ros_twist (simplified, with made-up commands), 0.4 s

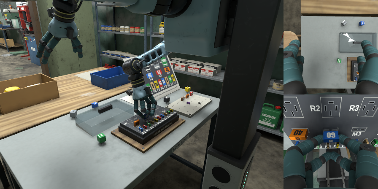R 246 34 92, -38 -6 -92, 2 -100 5, 21, tips 19 -18 129, 19 20 131, -19 5 126, -19 -4 126. L 436 295 368, 45 0 -89, 0 -100 0, 112, tips 19 66 131, 19 -66 131, -19 -66 131, -19 66 131. Base. Camera -220 600 491, 62 -69 -38, -74 -67 0

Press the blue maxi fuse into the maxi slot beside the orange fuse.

right_twist: {linear: {x: 0.001, y: 0.000, z: -0.023}, angular: {x: 0.00, y: 0.00, z: 0.00}}
right_gripper: {position: 0.007}
right_thumb: {thumb_x: 0.000, thumb_y: 0.000, thumb_z: 0.000}
right_index: {index_x: 0.000, index_y: 0.000, index_z: 0.000}
right_middle: {middle_x: 0.000, middle_y: 0.000, middle_z: 0.000}
right_ring: {ring_x: 0.000, ring_y: 0.000, ring_z: 0.000}
left_twist: {linear: {x: 0.000, y: 0.000, z: 0.000}, angular: {x: 0.00, y: 0.00, z: 0.00}}
left_gripper: {position: 0.112}
left_thumb: {thumb_x: 0.000, thumb_y: 0.000, thumb_z: 0.000}
left_index: {index_x: 0.000, index_y: 0.000, index_z: 0.000}
left_middle: {middle_x: 0.000, middle_y: 0.000, middle_z: 0.000}
left_ring: {ring_x: 0.000, ring_y: 0.000, ring_z: 0.000}
cmd_vel: {linear: {x: 0.000, y: 0.000}, angular: {z: 0.000}}
